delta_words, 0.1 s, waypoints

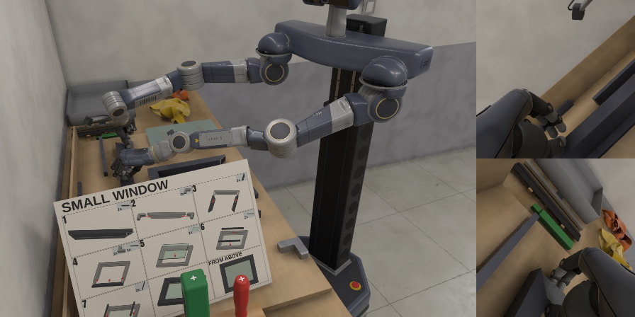R -431 711 1300, 18 98 4, -34 2 94, 18, tips 15 30 124, 23 62 125, 6 62 125, -10 43 56, -22 42 51. L -376 686 1036, -50 86 -3, 86 50 6, 2, tips 15 -40 124, 24 -57 125, 6 -57 125, -10 -41 66, -21 -39 59. Base. Camera 749, 0 51 86, 100 1 0

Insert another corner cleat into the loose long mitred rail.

R near 2 tipaway 0 close 15t500506498i499497499m500497499r500500500l500500500 L right 2 down 6 near 1 tipaway 0 open 15t501515503i500500499m500500499r500500500l500500500 B500500500
